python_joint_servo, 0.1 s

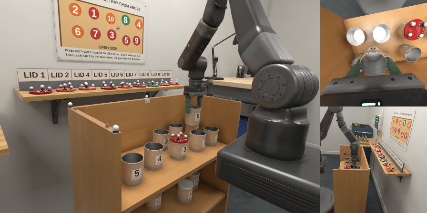R joints 17 40 100 1 40 -10, 455 -190 175, 0 1 -100, 13 99 1, 70. Torso joints 386. Base. Camera -37 589 390, 66 -72 -22, -73 -68 4
arm.servo_j([0.301, 0.702, 1.738, 0.010, 0.704, -0.173])
arm.gripper.move(0.070)
torso.move(0.386)
base.move(0.000, 0.000, 0.000)

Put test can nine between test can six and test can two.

arm.servo_j([0.322, 0.713, 1.733, 0.002, 0.697, -0.188])
arm.gripper.move(0.064)
